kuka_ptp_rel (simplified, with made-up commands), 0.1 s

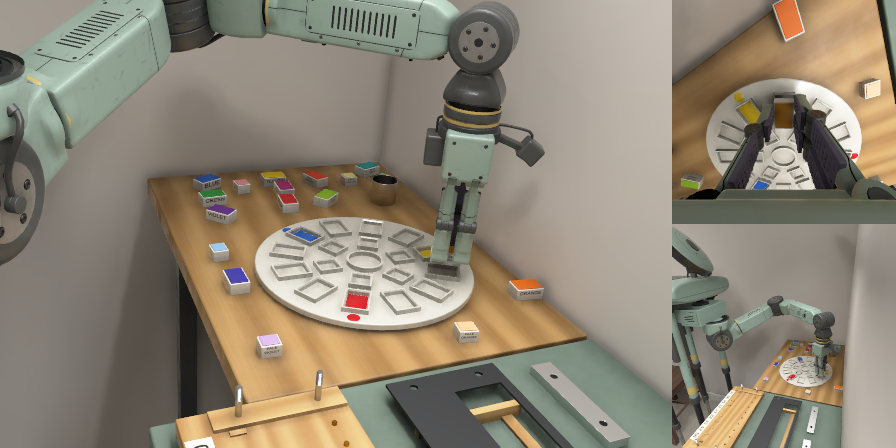R joints -54 108 89 96 72 88 -12, 748 35 57, 1 0 -100, -50 -87 0, 23. Torso joints 565. Camera 291 -616 438, 38 82 -43, 92 -38 8

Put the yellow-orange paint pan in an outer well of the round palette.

PTP_REL {A1 0.03, A2 -0.33, A3 0.40, A4 0.20, A5 0.36, A6 -0.40, A7 -0.11}
GRIP(17.7)
